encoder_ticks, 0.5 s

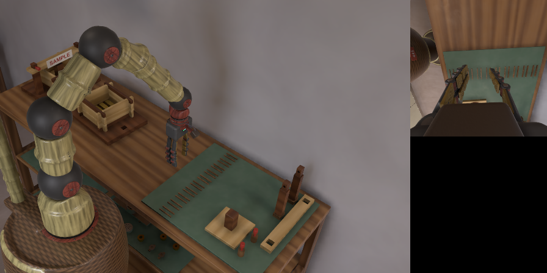R joints 6 2 37 103 2 37 -97, 502 -47 971, 1 1 -100, 100 -1 1, 56. Torso joints 249. Base. Camera -428 -868 2161, 60 45 -66, 64 -77 5
2120,2073,2467,3220,2066,2474,943,56,249,0,0,2048

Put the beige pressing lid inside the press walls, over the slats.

2283,2112,2454,3175,2050,2498,784,56,249,0,0,2048
